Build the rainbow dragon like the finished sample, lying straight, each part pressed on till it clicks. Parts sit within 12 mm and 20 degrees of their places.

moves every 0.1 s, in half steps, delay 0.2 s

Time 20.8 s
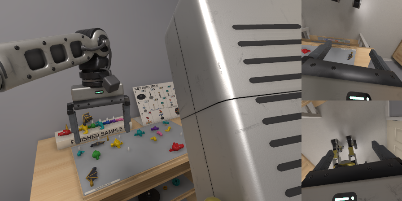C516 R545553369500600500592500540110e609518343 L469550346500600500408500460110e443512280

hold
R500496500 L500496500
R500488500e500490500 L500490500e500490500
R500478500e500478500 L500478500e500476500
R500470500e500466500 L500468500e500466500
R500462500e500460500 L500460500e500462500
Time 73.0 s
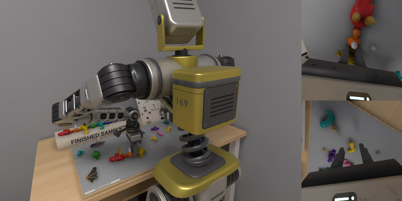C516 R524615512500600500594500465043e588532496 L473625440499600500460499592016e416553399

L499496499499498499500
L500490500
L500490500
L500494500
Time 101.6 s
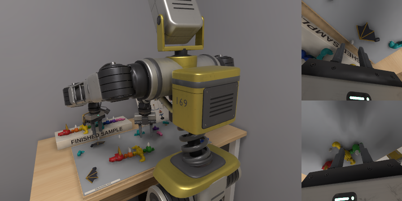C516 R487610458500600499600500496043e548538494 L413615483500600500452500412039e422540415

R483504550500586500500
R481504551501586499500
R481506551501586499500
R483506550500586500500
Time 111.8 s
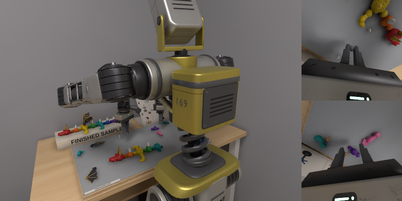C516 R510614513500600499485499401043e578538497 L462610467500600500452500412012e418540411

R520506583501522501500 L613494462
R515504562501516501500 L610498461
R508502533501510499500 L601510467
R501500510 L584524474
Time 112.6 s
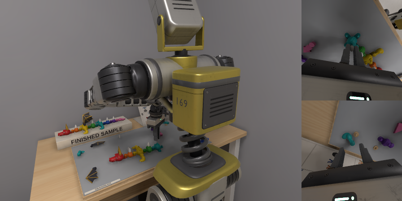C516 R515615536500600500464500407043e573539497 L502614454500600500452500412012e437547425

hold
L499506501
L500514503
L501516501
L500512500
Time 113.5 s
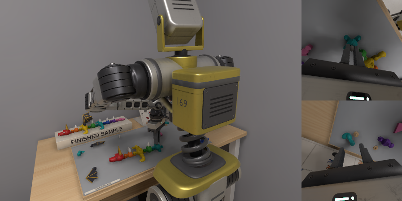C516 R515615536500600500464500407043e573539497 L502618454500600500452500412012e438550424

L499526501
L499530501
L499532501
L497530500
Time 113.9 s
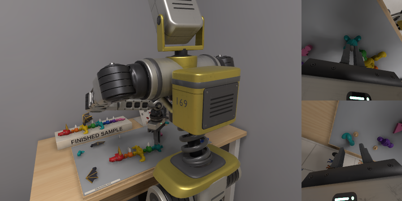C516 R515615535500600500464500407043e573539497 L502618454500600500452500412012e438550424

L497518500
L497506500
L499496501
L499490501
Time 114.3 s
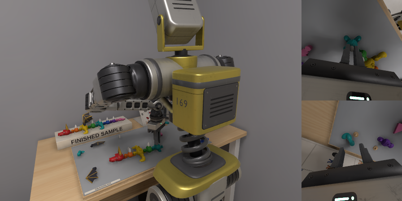C516 R515615536500600500464500407043e573539497 L502619454500600500452500412012e438550424

L500490500
hold
hold
hold
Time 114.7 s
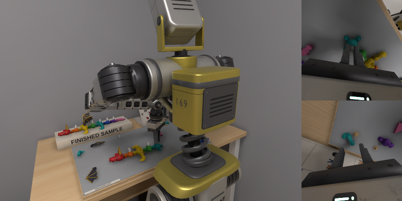C516 R515615536500600500464500407043e573539497 L502617454500600500452500412012e437549424

R499512499500500500482 L500504500
R499524499 L500510500
R499534499 L500510500
R499538499
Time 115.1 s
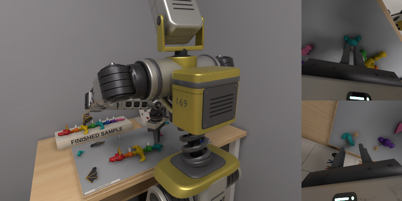C516 R515617536500600500464500407026e572539497 L502618454500600500452500412012e437550424

R501532499
R501520501
R500512500
R500508500500500500475 L500502500500500500527
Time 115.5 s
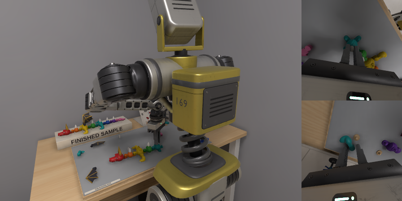C516 R515624535500600500464500407025e570543496 L502619454500600500452500412012e438550424

hold
hold
hold
R499498499 L500498500
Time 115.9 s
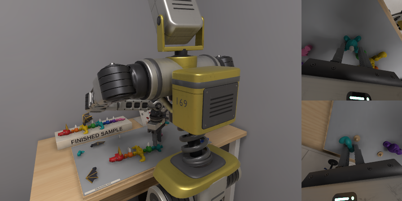C516 R515625535500600500464500407016e570544496 L502619454500600500452500412039e438550424

R497484497500496500500 L500488500
R498466489500488500500 L497476500500498500500
R490460455500464500500 L482462497500490500500
R484462421500438500500 L463454495500476500500
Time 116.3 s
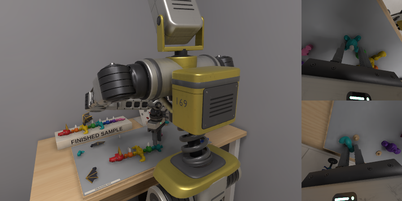C516 R515623535500600500466500406016e570543496 L502617454500600500452500412039e438550424

R479468404500422500500 L427464490500452500500
R478478397499416501500 L396482488500432500504
R477486395497414500500 L383492486500424500500
R478488397499414499500e493486504 L382492484499424501500
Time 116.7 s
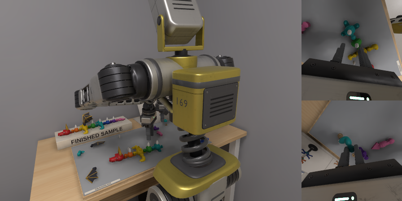C516 R511615517500600501514501401016e577539497 L490609452500600500478500402039e429546420

R478488394500414500500 L382492484499424501500
R477488395500416500500 L382494484500424500500
R477490395499416499500 L382498487500424500500
R478490397500414500500 L382504487500424500500
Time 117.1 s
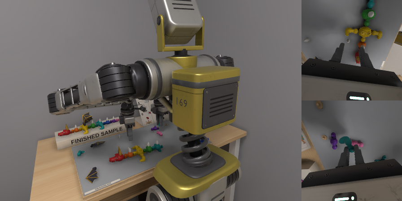C516 R507612494499600500572501431016e576536497 L464607449500600500536500407043e413543402

R478490397500416500500 L383512486499424501500
R478494399500418500500 L383516486499424501500
R481510418500434500500 L383520486501424501500
R488528441500452500500 L383522486501424501500e490490455
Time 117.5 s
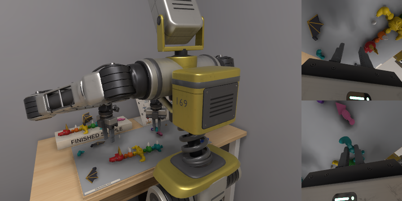C516 R502610471500600500599500490016e568536498 L438608446501600499582499443043e406541384

R493540468497474500500 L386520486499426501500
R498544491 L392518486499430501500
R501536501 L413516489501444501500
R500524500 L438510493501460501500
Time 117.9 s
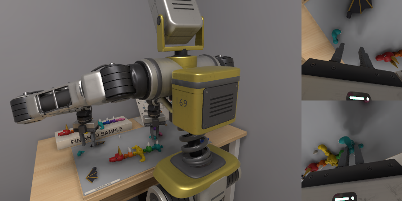C516 R499616460500600500598500521016e559540496 L412613443501600499600499498043e403539374

R500512500 L468506497499480501500
hold
L500500500501500501500
hold
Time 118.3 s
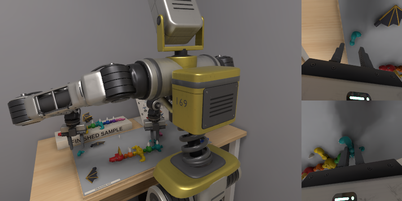C516 R499621460500600499598500520016e559543495 L400615441500600499597500523043e403540372

R500500500
hold
R499506501500498500500
R499510501500494500500
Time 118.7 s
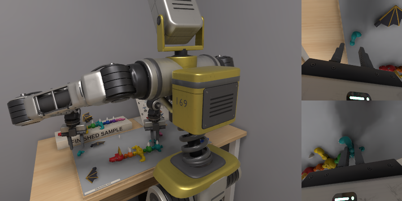C516 R499621460500600499598500520016e559543495 L400615441500600500597500523043e403540372

R499512499
R499514499500498500500
R500512500
R501510501
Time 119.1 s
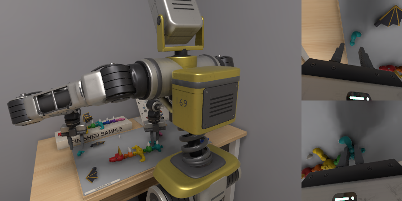C516 R499623460500600499597500523016e558544495 L400615441500600500597500523043e403540372

R500510500
R500510500
R500516500
R500522500
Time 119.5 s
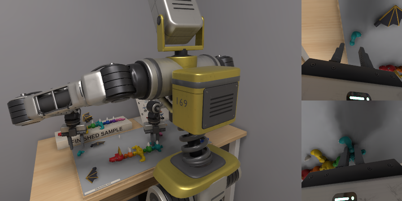C516 R499625460500600500597500523016e558545494 L400615441500600500597500523043e403540372

R500526500
R501530501
R501532501
R501530501
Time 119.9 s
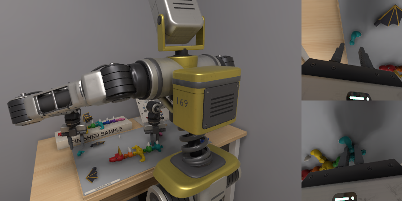C516 R499625460500600500597500523016e558545494 L401615441500600500597500523043e403540372

R501518501
R501506501
R500498500
R500490500 L500498500
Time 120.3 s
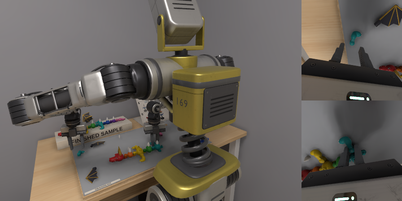C516 R499625460500600499597500523016e558545494 L400615441500600500597500523043e403540372

R500490500
hold
hold
R500504500 L501512501
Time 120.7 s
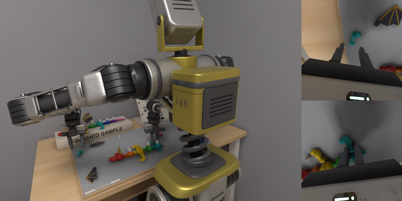C516 R499624460500600500597500523016e558545495 L400615441500600500597500523043e403540372

R500508500 L501524501499502499500
L503534500
R499502501 L501536499500500500500
L500530500
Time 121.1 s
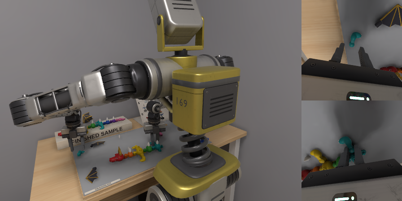C516 R499625460500600500597500523016e558545494 L401618441500600500597500522043e404541373

R500502500 L500522500
L500512500
R500500500500500500527 L500508500500500500460
L500504500500500500460
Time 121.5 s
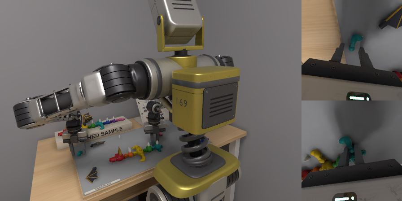C516 R499625460500600499597500523016e558545494 L401624441500600500597500523043e405544374

L500502500500500500473
hold
L500498500
R500490500 L503484500500502500500
R500478500 L510468502500508500500
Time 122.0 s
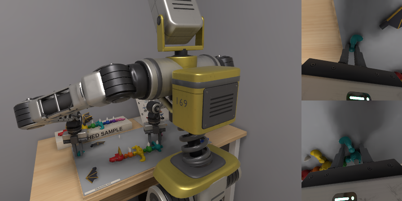C516 R499625460500600499597500523043e558545494 L401625441500600500597500523016e405544374

R500458500 L541458504500532500500
R507442499500504500500 L573456505500558500500
R537444505500522500500 L592462504500574500500
R570460510500542500500e569474511 L599468506499580499500
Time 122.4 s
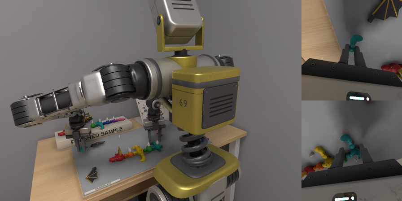C516 R499618460500600499597500523043e558542495 L407618442500600500600500505016e404542373

R594482513500556500500 L602472506499582499500
R605500514500562500500 L602472506499582499500e503492537
R610508512499566499500 L604472506499582499500
R611508514499566499500 L603474505499582499500
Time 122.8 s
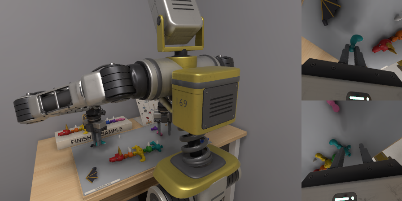C516 R516611463499600500599501489043e573537498 L429611443500600500584500446016e404540376

R611508514501566499500 L602482506501580499500
R611508514501566499500 L602488506501580499500
R611510514499566499500 L602498506499582499500
R611510514499566499500 L602504506499582499500
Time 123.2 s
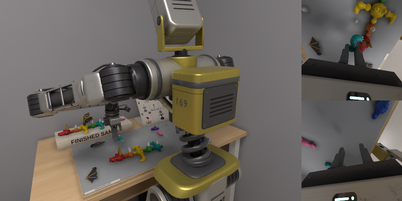C516 R540613466499600500581501442043e601536491 L452606444500600500536500407016e406540387

R608508514500566500500 L602506506500580500500
R601506515500562500500 L602506506501580499500
R579506511500546500500 L602508506500582497500
R553506506500530500500 L602510506499582499500
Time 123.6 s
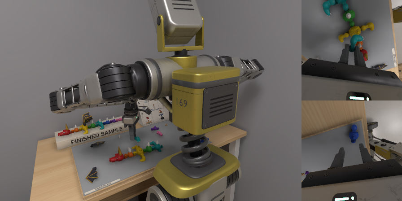C516 R564615469499600500542500409043e627528473 L475606446499600500474500403016e414542403

R528502505500516497500 L600510505500580500500
L596510506501576499500
R499500501500500500500 L571522504500558497500
L541536501499536499500
